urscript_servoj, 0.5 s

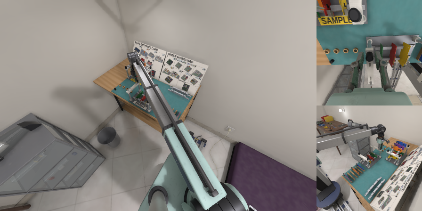R joints -59 93 225 224 0 -93 58, 524 775 159, 0 0 -100, 0 -100 0, 30. Torso joints 647. Base. Camera 15 210 825, 47 32 -82, 56 -83 0
servoj([-1.0219, 1.6261, 0.225, 0.224, -0.0002, -1.6229, 1.0204])
rq_move(176)
set_torso([0.647])
set_base([0.000, 0.000, 0.0000])

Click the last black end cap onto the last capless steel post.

servoj([-1.0445, 1.6803, 0.232, 0.231, -0.0137, -1.6674, 0.8933])
